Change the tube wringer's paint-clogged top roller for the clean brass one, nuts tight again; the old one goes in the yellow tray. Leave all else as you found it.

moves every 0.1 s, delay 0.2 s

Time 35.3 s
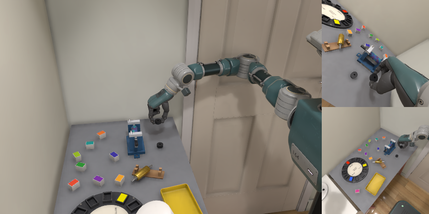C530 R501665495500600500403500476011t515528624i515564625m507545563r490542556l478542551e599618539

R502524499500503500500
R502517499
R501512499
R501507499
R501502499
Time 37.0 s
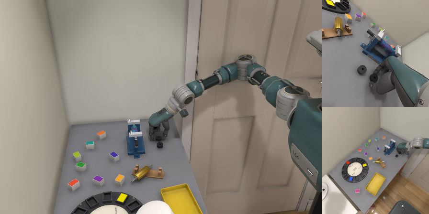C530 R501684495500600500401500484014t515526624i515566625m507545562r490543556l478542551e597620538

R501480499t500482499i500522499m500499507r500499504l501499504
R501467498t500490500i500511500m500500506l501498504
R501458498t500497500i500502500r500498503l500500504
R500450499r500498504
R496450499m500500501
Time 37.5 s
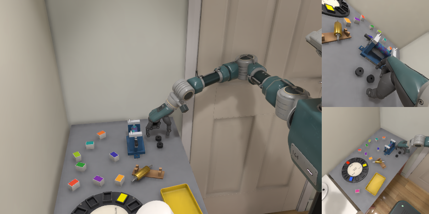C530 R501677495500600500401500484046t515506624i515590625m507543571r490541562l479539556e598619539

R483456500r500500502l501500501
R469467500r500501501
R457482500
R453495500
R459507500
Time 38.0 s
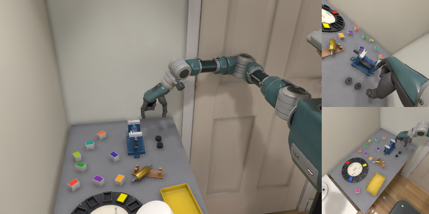C530 R495654495500600500401500484045t515506624i515588625m507543574r490540566l479539559e592618537

R469515500
R484520500
R495521500
R501515500
R502509499
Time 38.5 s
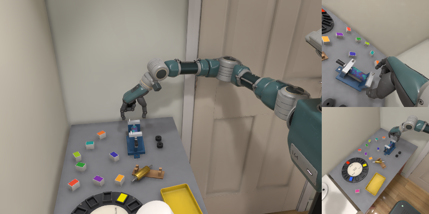C530 R476658496501600500401501483045t515506624i515588625m507543574r490540566l479539559e576619531

hold
R501501499
R501500499
hold
hold
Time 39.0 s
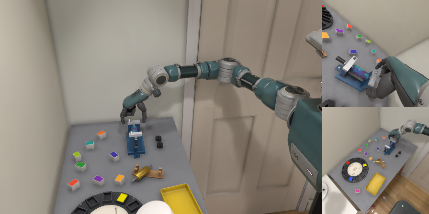C530 R476663496500600500401500484045t515506624i515588625m507543574r490540566l479539559e576620531

hold
Rt500506500i500493500
Rt500511500i500487500
Rt500512500i500487500
Rt500510500i500495500
Rt500498500
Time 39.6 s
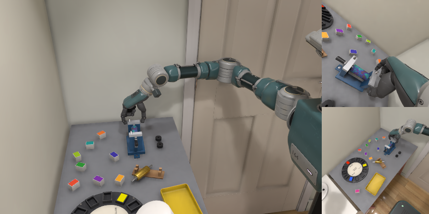C530 R476663496500600500401500484034t515513624i515579625m507543574r490540566l479539559e576620531

Rt500502500i500494500r500500499
Rt501507499i501489499m500500497r500500497l500500498
Rt501512498i501487498
R501495500m500500497r500500497l501500497
R502487500t500514498i501486498m500500497r500500497
R502479499m500500497l501501498
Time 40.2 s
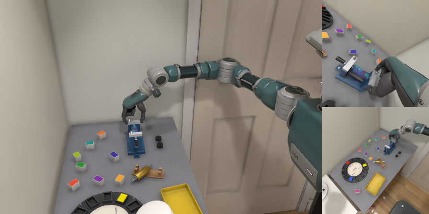C530 R475663496500600500401500484030t515514624i515576625m507543572r490540564l479539558e576620531

R502474499m500500497r500500497l500500498
R506475500m500500497l500500498
R513479503m500500497r500501497l500500498
R525485508
R538492514m500500497r500501498l500501498
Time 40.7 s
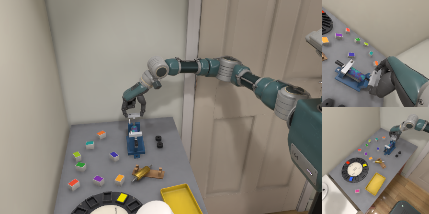C530 R476654496500600500401500484029t515515624i515576625m507543567r490540560l479540554e576618531

R545502516
R545515516m500501498r500501498l500501498
R535530512
R521543507
R510549502m500501500r499502499l500501500
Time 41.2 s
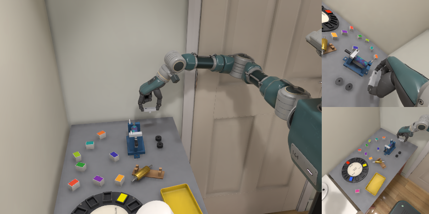C530 R494653503500600500401500484030t515515624i515576625m507544563r490541557l478541552e594618538

R504548500
R502540499
R501529499
R501520499
R501515499
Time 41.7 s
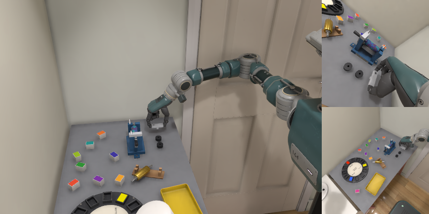C530 R500676505500600500401500484030t515515624i515576625m507545563r490543556l478542551e601618539

R501509498
R501503499
hold
hold
Rt500507499i501493499
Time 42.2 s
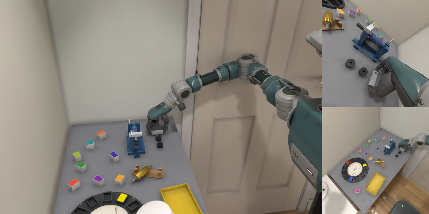C530 R500683505500600500401500484030t515515624i514576625m507545563r490543556l478542551e600619539

Rt500501500i500499500
Rt500499500i500501500
Rt500498500i500502500
Rt500498500i500502500
R501500499t500497500i500503500
Rt500492500i500509500m500499504r500498504l501498502
Rt500494500i500509500m500500506r500499503l500499503
Rm500500506r500498507l501498505
Rm500500506
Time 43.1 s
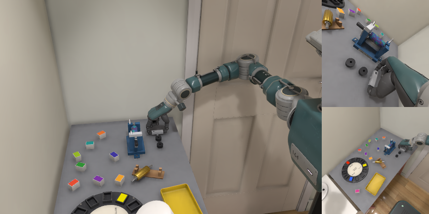C530 R500683505500600500401500484036t515511624i514580625m507545563r490543556l478542551e600619539

R501495499m500499505r500500504
R501487499m500499504r500500502l500500502
R501475499r500500502
R501462498l500500502
R501453497r500500502
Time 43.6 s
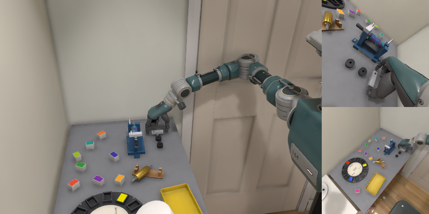C530 R500682505500600500401500484045t515506624i514588625m507544572r490541563l479540557e600619539

R500449496
R494454489r500499501l501500501
R485464477
R478477465i501500500m500500501
R474489459
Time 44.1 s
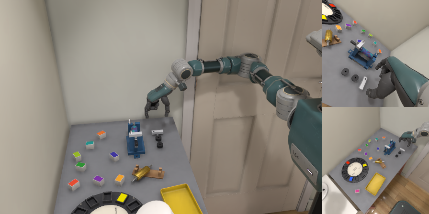C530 R499659504500600500401500484045t515506624i514588625m507544574r490541566l478540559e599618539

R472497456
R472500456
R476504460
R481511468e474494487
R488518479
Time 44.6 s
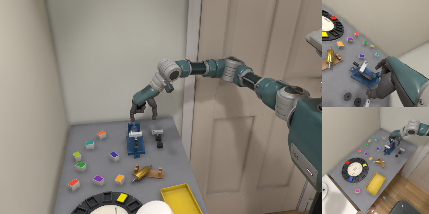C530 R485653483501600500401501484045t515506624i515588626m507544575r490540566l479540559e578620532

R495520490
R500519497
R502511500
R502505500
R501502499
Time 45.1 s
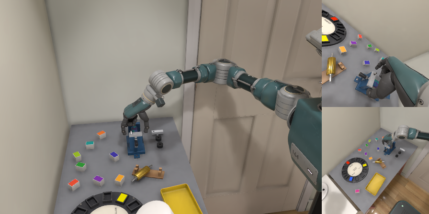C530 R479661474500600500401500484045t515506624i515588626m507544575r490540566l479540559e570620527

R501501499
hold
hold
hold
Rt501506500i500495500
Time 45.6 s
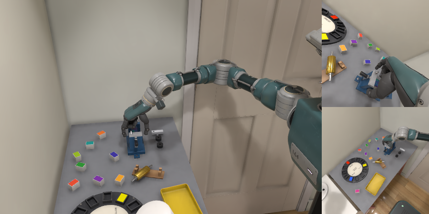C530 R479663474500600500401500484045t515506624i515588626m507544575r490540566l479540559e570621528

Rt501512500i500489500
Rt500512500i499488500
Rt500501500i500499500
Rt500504500i500496500m500500499r500500499l500500499
Rt500509499i501491499m500500497r500500497l500500497
Rt500514498i501487498
Rt501512498m500500497r500500497
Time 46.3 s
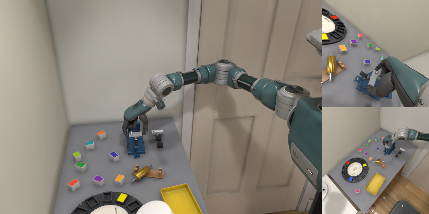C530 R479663474500600500401500484032t515514624i515579626m507544574r490540566l479540559e570621528

R502495499t501514498i501487498m500500497r500500497l501501498
R502487499m500500497l501501498
R501479499m500500497r500500497l501501498
R501475499m500500497r500501497l500500498
R506475498
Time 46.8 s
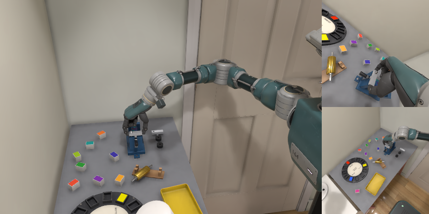C530 R479662474500600500401500484029t515517624i515577625m507544570r490540562l479540556e570620528

R514479498m500500497r500501497l500500498
R527485499
R540491498m500500497r500501498l500501498
R548502498
R548516497
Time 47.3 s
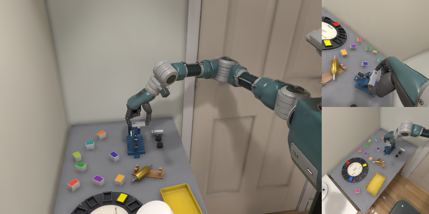C530 R485651474500600500401500484029t515517624i515577625m507544565r490541558l478541552e573618529

R538531497m500501499r500501499
R523544498
R511549499
R504548499
R502540499
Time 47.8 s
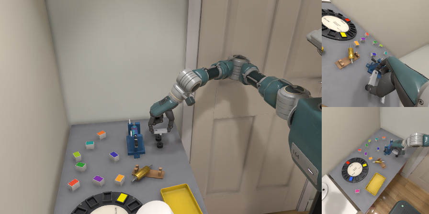C530 R505661473500600500401500484029t515517624i515577625m507545563r490542556l478542551e588619536

R501530499
R501520499
R501515499
R501509499
R501504499
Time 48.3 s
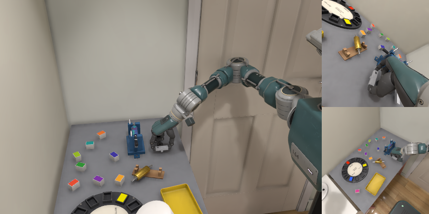C530 R505680473500600500401500484029t515517624i515577625m507545563r490542556l478542551e588622536

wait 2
Rt501507499i501493499
Rt499500500i500500501
Rt500499500i500501500
Rt500498500i500502500
Rt500498500i500502499
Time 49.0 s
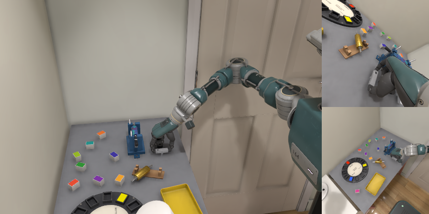C530 R505683473500600500401500484030t515516624i515578625m507545563r490542556l478542551e588622536

Rt500497500i500502500
Rt500492500i500508500m500499504r500500503l500499501
Rm500498507r500499504l501498505
Rm500499509r500498508l500499504
Rl500499503
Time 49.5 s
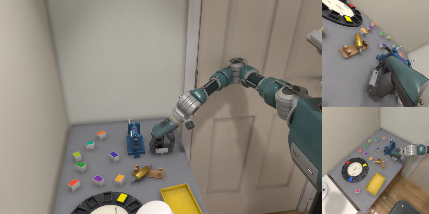C530 R505683473500600500401500484037t515512624i515582625m507544564r490542556l478541551e588622536

Rm500501504l500500502
Rm500500502r500500502
R501494499m500500502r500500502l501500502
R501485499
R501472499l500500502
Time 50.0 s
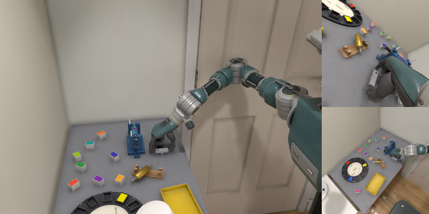C530 R505683473500600500401500484044t515506624i515588625m507544573r490540564l478540556e588622536

R501460498502500501500
R498450499503500501500
R494447501504500501500
R482456507504500500500l501499501
R466473513504500500500
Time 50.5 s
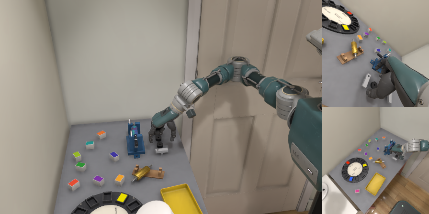C530 R505667473499600502401500484044t515506624i515588625m507543574r490540566l478540559e588620536

R455488518504500500500
R452497520504500501500
R458502517504500501500
R469508513
R482511508502500501500e492493497
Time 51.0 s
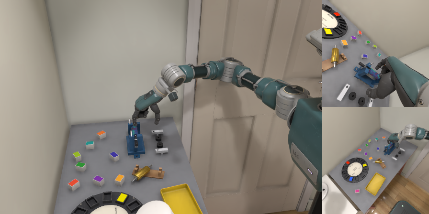C530 R490655480499600508401501484044t515506624i515588625m507543574r490540566l479539560e576620531

R493509503
R500504500
R502503499
hold
hold
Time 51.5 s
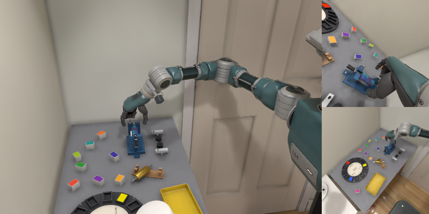C530 R477658485499599512401501484044t515506624i515588625m507543574r490540566l479539560e572619528

hold
R501506499t500506500i500494500
R501513500t500512500i500489500
R501518500t500512500i500488500
R501518500t500501500i500498500
R501517499t501505500i501494500m500500498r500500499l500501499
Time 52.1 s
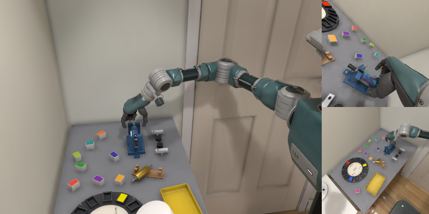C530 R477662485498599512401500484037t515511624i515582625m507543574r490540566l479539560e572620529

R501513499t500501500i500497500m499500500r499500500l500501500
R501507499t500503500
Ri500498500m500500501l500500501
Rt501506499i501493499m500500499r500500499l500500499
Rt500501500i500498500m500500501r501500500l500499500
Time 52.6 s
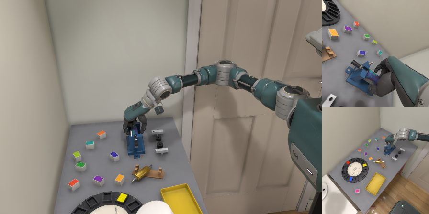C530 R477670485499599512401500484026t515518624i515574625m506543574r490540566l479540559e572622529

Rt500506499i500494499m500500499r500500499l500500499
Rt499502501i499498501m500500501r500500501l500500501
Rt500503500i500496500
Rt500503500i500497500
Rt500504500i500494500
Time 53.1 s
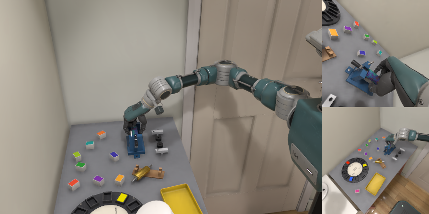C530 R477670485498599512401500484018t515523624i515569625m506543573r490540566l478539559e572622529

Rt500504500
Rt500503500i500495500
Rt500504500i500500499
Rt500502500i501495499
Rt501511497i502486496m500500498r500501498l501500498
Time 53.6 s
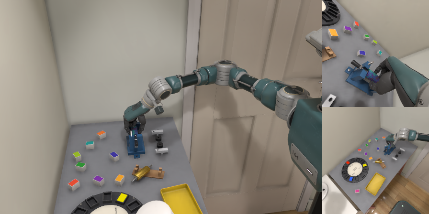C530 R477669485498599512401500484011t515528624i515565625m506543574r490540566l478539560e572622529

Rt502519494i504478493m500500497r500500497
Rt502521493i504476491m500500497l501500497
R502497499t502522493m500500497r500500497
R502490498m500500497r500500497l501500497
R501482498i502477491m500500497r500500497
R501473498500500501500m500500497r500500497l500500498
R502469498m500500497r500500497l500500498
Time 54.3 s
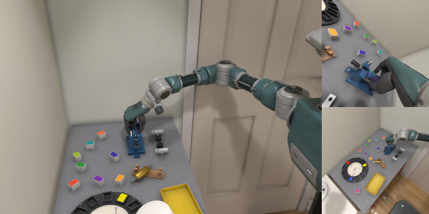C530 R477670485499599512401501484009t516529624i517562626m506543570r490540563l479539557e572622529

R503469498
R504474496m500500497r500501497l500501498
R505477490500499500500
R508480484
R515485473500498500500m500501498r500501499l500501499
